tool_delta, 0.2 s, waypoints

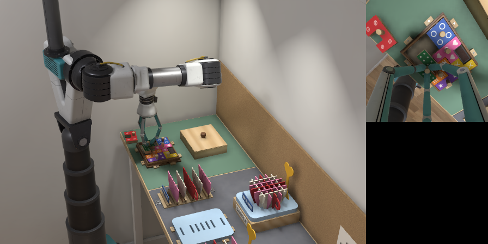R -150 1315 1945, 0 100 0, 63 0 -78, 8, tips 0 -9 199, 9 5 199, -10 6 199. Base. Camera 1375, 0 53 85, 100 0 0

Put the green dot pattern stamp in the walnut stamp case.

R500499504500500502492t500509497i488493495m512493495 B500500500
